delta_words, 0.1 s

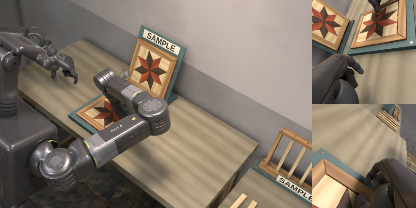R -1 1051 1021, 5 100 6, 80 0 -59, 10, tips 18 29 107, 18 63 108, 6 45 63, -10 42 56, -22 42 51. L -290 1003 1210, 0 100 0, -100 0 7, 46, tips 14 -5 123, 15 -89 123, 7 -43 74, -10 -40 66, -22 -39 60. Base. Camera 1074, 7 67 74, 99 -10 0

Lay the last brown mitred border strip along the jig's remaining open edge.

R up 2 open 1t500499500i500501500m500500500r500500500l501499500 L right 0 close 1t500500500i500500500m500500500r500500500l500500500 B500500500
